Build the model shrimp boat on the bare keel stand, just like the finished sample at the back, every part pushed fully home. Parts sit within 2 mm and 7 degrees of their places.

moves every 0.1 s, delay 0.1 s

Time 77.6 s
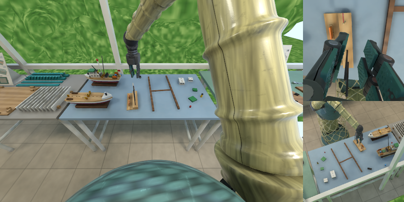C545 R471598418500600500598500482037e525482328

R547510523e529508515
R547510523500498499500e529509515
R546512523e527510514
R545513523501498500500e526511513
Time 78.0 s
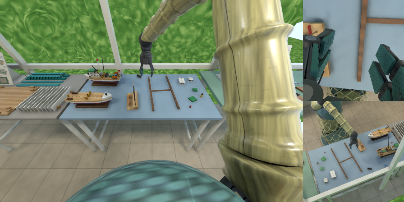C545 R494604429500600499599500485066e541486336

R546512522501498500500e526512513
R546512522e526513513
R546513523500498499500e525515514
R545513523
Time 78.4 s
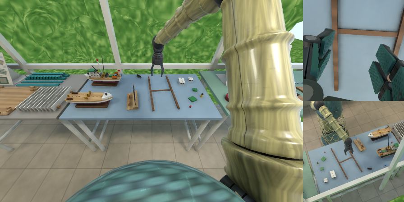C545 R515609440500600499599500488066e553493342

R545514522500498500500
R545514522501498500500
R546514522
R545514522500498499500
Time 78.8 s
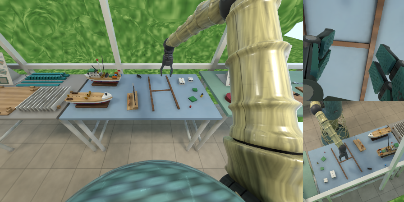C545 R533615448500600499600500490066e561499346

R545514522
R545515522501499500500e525525513
R545516522501498500500
R545517522
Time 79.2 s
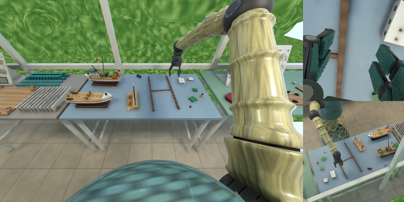C545 R553621458500600499600500493066e571509352

R543519521501499500500
R540521520501499500500
R530523515500499499500
R518523509500499499500
